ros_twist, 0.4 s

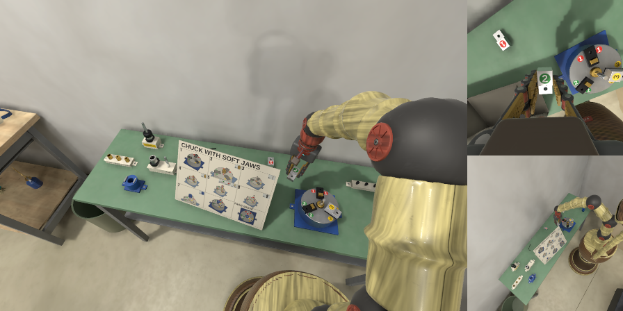R 556 55 174, 1 1 -100, -41 -91 -1, 30. Base. Camera 50 208 921, 57 12 -81, 21 -98 0

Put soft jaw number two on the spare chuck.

twist: {linear: {x: -0.185, y: -0.172, z: -0.046}, angular: {x: 0.01, y: 0.00, z: -1.06}}
gripper: {position: 0.018}
cmd_vel: {linear: {x: 0.000, y: 0.000}, angular: {z: 0.000}}
